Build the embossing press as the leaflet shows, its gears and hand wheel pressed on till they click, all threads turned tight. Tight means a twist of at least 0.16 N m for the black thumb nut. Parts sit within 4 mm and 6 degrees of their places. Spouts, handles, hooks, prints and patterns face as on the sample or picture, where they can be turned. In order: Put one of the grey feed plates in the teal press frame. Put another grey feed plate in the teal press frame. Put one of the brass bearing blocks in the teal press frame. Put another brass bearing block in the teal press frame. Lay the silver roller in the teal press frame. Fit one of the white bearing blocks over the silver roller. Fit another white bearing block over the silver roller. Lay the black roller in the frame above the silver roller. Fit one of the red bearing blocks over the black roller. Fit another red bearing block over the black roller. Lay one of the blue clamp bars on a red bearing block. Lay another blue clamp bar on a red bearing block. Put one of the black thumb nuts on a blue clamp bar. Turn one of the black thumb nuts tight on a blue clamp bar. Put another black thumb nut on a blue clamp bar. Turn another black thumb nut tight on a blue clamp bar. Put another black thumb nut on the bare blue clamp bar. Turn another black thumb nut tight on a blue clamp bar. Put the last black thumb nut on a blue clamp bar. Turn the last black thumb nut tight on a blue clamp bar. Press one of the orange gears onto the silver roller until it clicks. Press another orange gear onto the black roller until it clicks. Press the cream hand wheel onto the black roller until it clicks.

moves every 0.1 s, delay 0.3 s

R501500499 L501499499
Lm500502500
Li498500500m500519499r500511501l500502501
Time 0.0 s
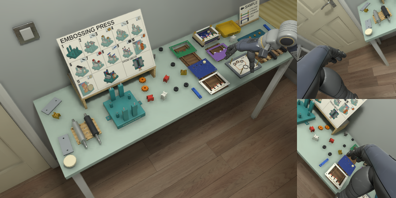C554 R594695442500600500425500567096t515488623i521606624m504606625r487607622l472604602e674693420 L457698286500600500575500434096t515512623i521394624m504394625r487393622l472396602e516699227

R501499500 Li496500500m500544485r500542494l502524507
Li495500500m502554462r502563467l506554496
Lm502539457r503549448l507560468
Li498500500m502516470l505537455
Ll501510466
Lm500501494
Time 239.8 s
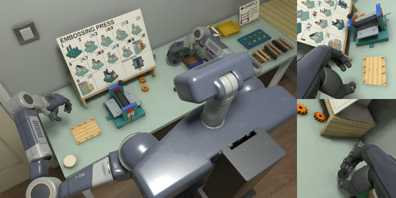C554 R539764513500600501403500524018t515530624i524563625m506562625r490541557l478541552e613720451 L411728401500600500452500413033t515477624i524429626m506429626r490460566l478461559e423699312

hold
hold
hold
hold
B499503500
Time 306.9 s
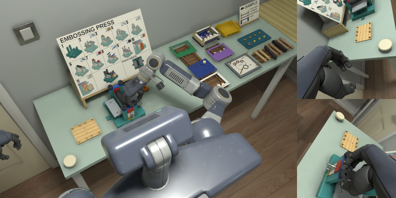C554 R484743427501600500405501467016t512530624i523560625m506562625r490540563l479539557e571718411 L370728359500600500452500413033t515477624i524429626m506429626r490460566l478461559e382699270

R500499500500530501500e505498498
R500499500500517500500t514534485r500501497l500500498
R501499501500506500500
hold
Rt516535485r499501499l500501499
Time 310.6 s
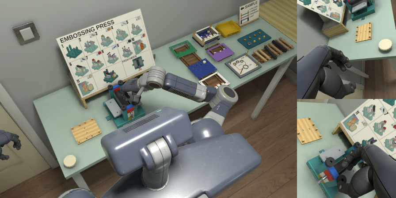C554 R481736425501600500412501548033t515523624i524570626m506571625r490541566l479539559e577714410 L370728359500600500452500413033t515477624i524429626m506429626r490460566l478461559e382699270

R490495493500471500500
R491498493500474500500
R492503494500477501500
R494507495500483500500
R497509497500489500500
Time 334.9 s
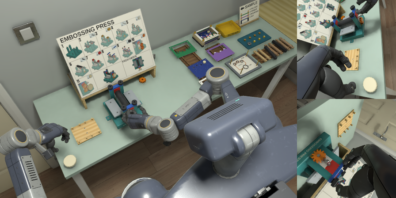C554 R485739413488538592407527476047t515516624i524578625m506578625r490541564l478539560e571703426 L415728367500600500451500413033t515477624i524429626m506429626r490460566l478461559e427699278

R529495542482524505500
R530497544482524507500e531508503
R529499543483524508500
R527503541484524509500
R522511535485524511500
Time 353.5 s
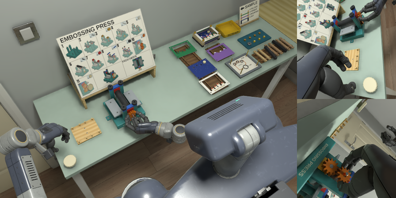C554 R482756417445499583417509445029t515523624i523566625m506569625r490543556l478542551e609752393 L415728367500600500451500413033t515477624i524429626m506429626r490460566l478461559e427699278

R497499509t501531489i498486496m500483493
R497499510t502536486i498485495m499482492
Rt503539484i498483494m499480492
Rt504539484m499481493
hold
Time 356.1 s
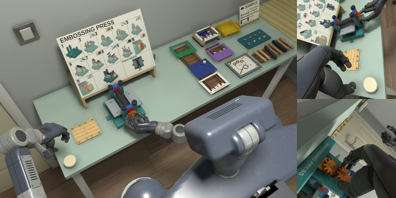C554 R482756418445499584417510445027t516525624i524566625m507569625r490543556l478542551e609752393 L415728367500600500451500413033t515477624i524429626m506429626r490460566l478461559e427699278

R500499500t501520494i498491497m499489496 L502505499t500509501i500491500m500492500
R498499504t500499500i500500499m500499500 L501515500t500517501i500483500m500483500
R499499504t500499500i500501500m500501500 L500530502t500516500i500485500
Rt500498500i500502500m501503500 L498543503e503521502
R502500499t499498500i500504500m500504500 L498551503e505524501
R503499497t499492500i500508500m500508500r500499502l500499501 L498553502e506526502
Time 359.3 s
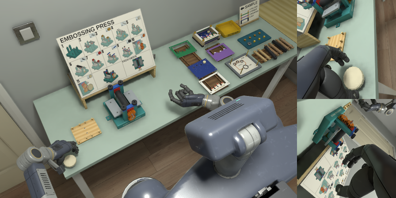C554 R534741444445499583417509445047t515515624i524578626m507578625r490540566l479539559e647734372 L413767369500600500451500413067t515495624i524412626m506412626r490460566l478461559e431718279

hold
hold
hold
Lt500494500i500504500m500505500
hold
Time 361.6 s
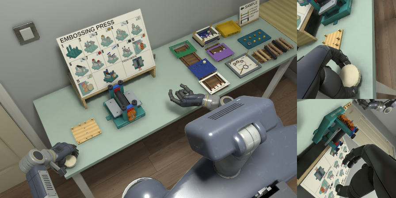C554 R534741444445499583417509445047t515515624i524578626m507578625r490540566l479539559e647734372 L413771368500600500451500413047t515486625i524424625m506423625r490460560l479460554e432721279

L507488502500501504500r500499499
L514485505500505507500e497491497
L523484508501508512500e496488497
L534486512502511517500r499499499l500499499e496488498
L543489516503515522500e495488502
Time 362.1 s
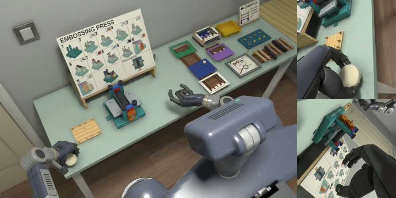C554 R534741444445499583417509445047t515515624i524578626m507578625r490540566l479539559e647734372 L415768369496600500450498413047t515486624i524424625m506423625r490459557l478459551e432720278

L547493517504517525500
L549496517506517525500
L549497517508518524500
L548497517510518524500
L547497516512517524500
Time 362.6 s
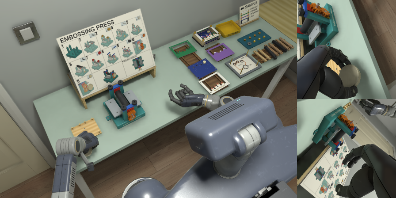C554 R534741444445499583417509445047t515515624i524578626m507578625r490540566l479539559e647734372 L435762378459591511434479428047t515486624i524424625m506423625r490458556l478458551e430713279

L547497516514518523500
L546497516515518522500
L545497516516517521500
L544497517518517520500
L543497517519518519500
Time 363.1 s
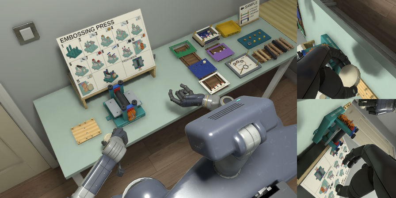C554 R534741444445499583417509445047t515515624i524578626m507578625r490540566l479539559e647734372 L460760389434560546426460446047t515486624i524424625m506423625r490458556l478458551e429718289

L539497517519517517500
L533498519518514514500
L523498518514511510500
L513499516510508507500
L504499513506505504500
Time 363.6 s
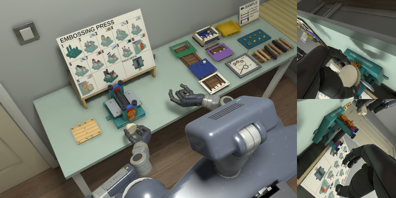C554 R534741444445499583417509445047t515515624i524578626m507578625r490540566l479539559e647734372 L484757400441516579426451454047t515486624i524424625m506423625r490458556l478458551e436733299

L499499509
L497499505
hold
L499499499
hold
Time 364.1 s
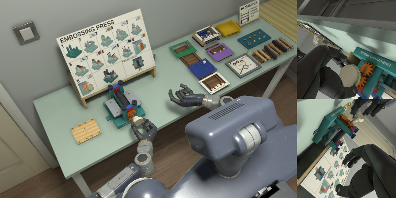C554 R534741444445499583417509445047t515515624i524578626m507578625r490540566l479539559e647734372 L489756408448500586426450455047t515486624i524424625m506423625r490458556l478458551e439738302

hold
hold
hold
hold
L499500499
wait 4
L499499501
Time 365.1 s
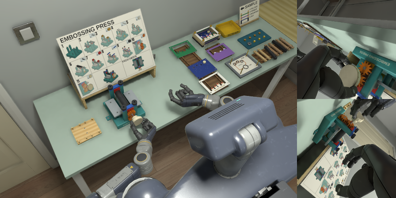C554 R534741444445499583417509445047t515515624i524578626m507578625r490540566l479539559e647734372 L488756408448500586426450455047t515486624i524424625m506423625r490458556l478458551e439737302

L497499503501500501500
L496500504
L497500504
L497499505
L497499504
L498499502
hold
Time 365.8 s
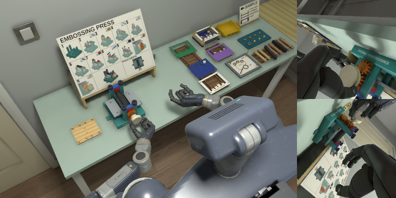C554 R534741444445499583417509445047t515515624i524578626m507578625r490540566l479539559e647734372 L487756410448499586426450455047t515486624i524424625m506423625r490458556l478458551e439737303

hold
L500499499
hold
Lt502468492i498516497m500516496r500499500
L499499501t503459487i498521495m500520493
L498499503t503458486m500521493
L496499506t503458486m500522493
L495499507i497522495
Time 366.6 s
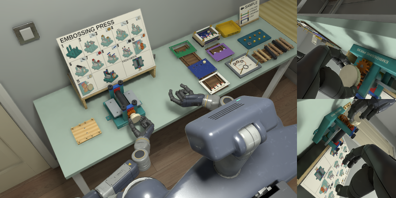C554 R534741444445499583417509445047t515515624i524578626m507578625r490540566l479539559e647734372 L486756411448499586426450455047t515485624i524424625m506423625r490458556l478458551e438736304

L494499507
L493500508
hold
hold
L492500509
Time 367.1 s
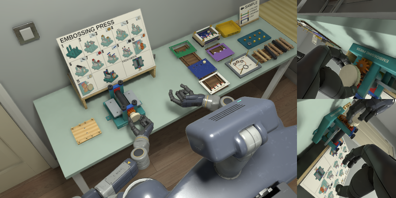C554 R534741443445499583417509445047t515515624i524578626m507578625r490540566l479539559e647734372 L485756413449499586426450455046t515485624i525424625m506423625r490457556l478458551e438736305

L491500510
L489500512500498500500
L487500515500497501500
L485500516501497501500
L484500516
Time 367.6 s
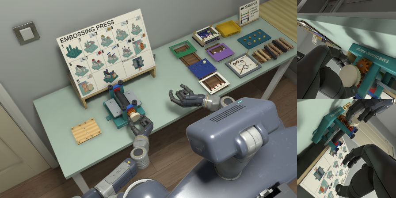C554 R534741443445499583417509445047t515515624i524578626m507578625r490540566l479539559e647734372 L485756413449500586425450455046t515486624i525425625m506424625r490457556l478458551e438736305

L484500516
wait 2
L486500512
L489500509
L493499503500500501500
L498499497
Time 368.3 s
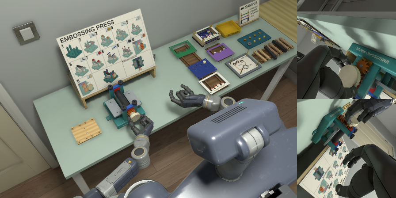C554 R534740443445499583417509445047t515515624i524578626m507578625r490540566l479539559e647734372 L485756414448500585426451454046t515487624i525426625m507425624r490457556l478458551e439737306

L501499494500500501500
L503499492
L504498491500501500500
L504498493
hold
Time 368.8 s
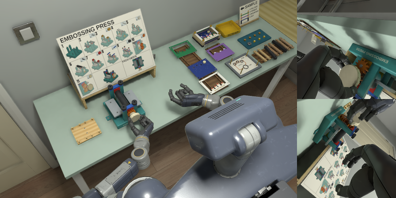C554 R534741444445499583417509445047t515515624i524578626m507578625r490540566l479539559e647734373 L485756413448499586426450455046t515486624i525425625m506424625r490457556l478458551e438736305

L503499496
hold
hold
L500499500t502478496i498511498m499512497
L498499504t500501500i500501500m500501500
Lt500501500i500499500m500499500
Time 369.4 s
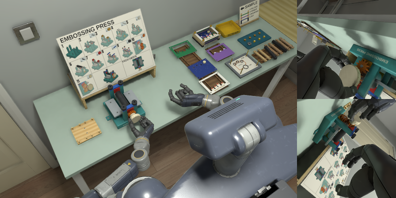C554 R534741444445499583417509445047t515515624i524578626m507578625r490540566l479539559e647734372 L486756411449500586426450456046t515485624i525424626m506423625r490457556l478458551e438736303

Lt499502500i500497500m501497500
L501500498t499502500i500496500m500496500
L502499496t500507500i500493500m500492500r500501502l500501501
L507496491i499492500m500492500r500500504l501503503
L512491488t500504500i499495500m500496500r500501504l500502504
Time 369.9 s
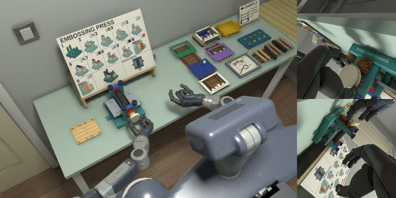C554 R534741444445499583417509445047t515515624i524578626m507578625r490540566l479539559e647734372 L485756412449500586426450456052t515488624i525422626m506421626r490457556l478458551e438736304

L518480490t500501500r500503504l501501506
L524468494t500499500r500502504
L525461501r500502503l501501504
L523460505r500500502l500500502
L517468505t500499500r500500502
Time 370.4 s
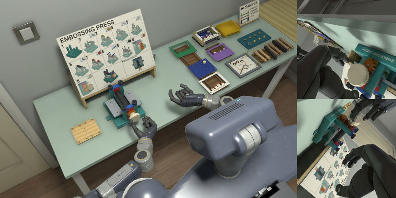C554 R534741444445499583417509445047t515515624i524578626m507578625r490540566l479539559e647734372 L490752409449500586426450456066t515495624i524414626m506413626r490459561l478460555e438736306

L510480502l500500501
L504490500r500500502
hold
hold
L500500499
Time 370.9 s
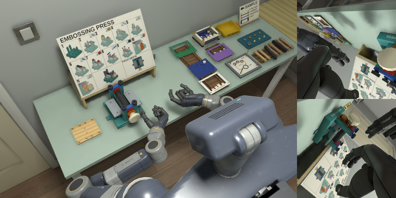C554 R534741444445499583417509445047t515515624i524578626m507578625r490540566l479539559e647734372 L501734411449500586426450456065t515493624i524414626m506413626r490460565l478461559e442735323

hold
hold
hold
hold
hold
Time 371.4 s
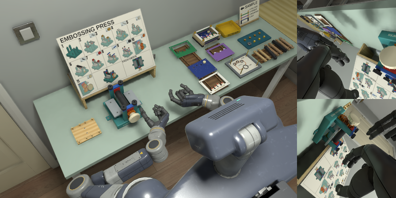C554 R534741444445499583417509445047t515515624i524578626m507578625r490540566l479539559e647734372 L501733411449500586426450455065t515493624i524414626m506413626r490460566l478461560e442735323

hold
hold
hold
hold
hold
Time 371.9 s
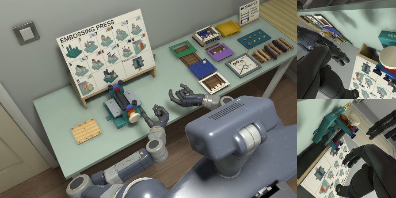C554 R534741444445499583417509445047t515515624i524578626m507578625r490540566l479539559e647734372 L501733411449500586426450455065t515493624i524414626m506413626r490460566l478461560e442735323

done
